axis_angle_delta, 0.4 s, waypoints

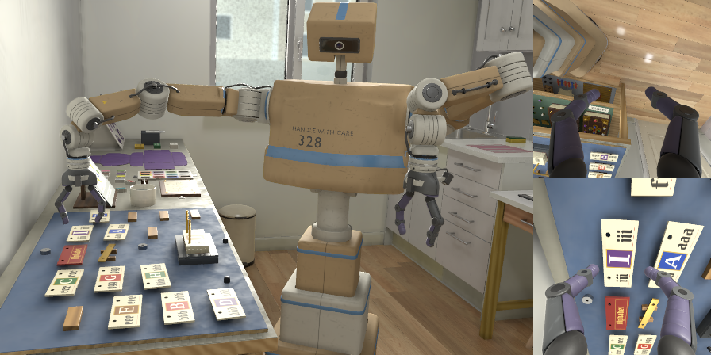R 361 -655 67, 0 1 -100, -51 86 1, 68, tips 0 -43 146, 0 42 147. L 388 246 151, 0 0 -100, 71 71 0, 68, tips 0 43 146, 0 -42 147. Base. Camera 1524 225 518, -94 -27 -22, -29 96 3

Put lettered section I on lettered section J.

right position: 0.1 -0.7 -0.1; rotation: -0.54 -0.41 -0.74 0.5; gripper: 6.9; thumb: 0.0 0.0 0.0; index: 0.0 0.1 0.0
left position: 0.0 0.0 0.0; gripper: 6.8; thumb: 0.0 0.0 0.0; index: 0.0 -0.1 0.0
